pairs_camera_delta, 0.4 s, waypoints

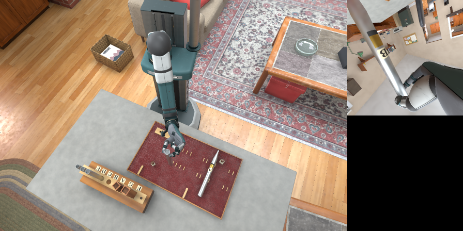R -23 154 866, -49 48 -73, 86 42 -30, 8, tips 16 31 124, 16 63 126, 7 45 63. Base. Camera 1154, -5 -45 -89

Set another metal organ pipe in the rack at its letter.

position x=-87 y=-10 z=-33 rotation rx=+0.5 ry=+3.7 rz=+7.3 grip=-8 thumb thumb_x=+0 thumb_y=+10 thumb_z=-3 index index_x=+1 index_y=-11 index_z=-3 middle middle_x=+0 middle_y=+0 middle_z=+0 | base forward=+0 left=+0 turn_left=+0.0
